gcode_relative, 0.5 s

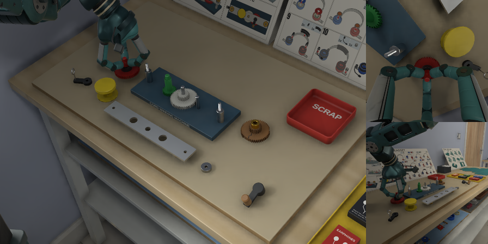R 527 -103 46, 0 -1 -100, 24 97 -1, 13, tips 0 -15 137, 13 8 137, -12 7 137. Base. Camera -441 -454 894, 67 16 -72, 13 -99 -9

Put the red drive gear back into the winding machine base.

G91 G1 X-0.3 Y0.0 Z0.0 A0.0 B0.0 C0.0 S0.0
M100 (thumb) 0.0 2.8 -3.5
M100 (index) -6.5 -3.7 -5.7
M100 (middle) 5.7 -3.6 -7.0
